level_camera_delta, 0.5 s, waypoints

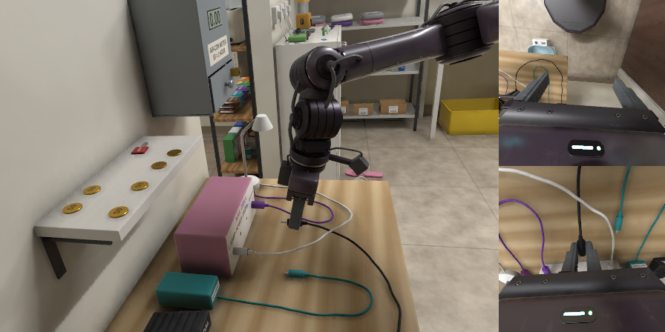R 48 416 609, -21 98 5, -21 0 -98, 12. L 224 127 228, 0 100 0, -21 0 -98, 110. Base. Camera 489, -4 44 90, 100 10 0

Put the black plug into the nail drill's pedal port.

R450523555500500500488 L499500501500500500500 B500500500
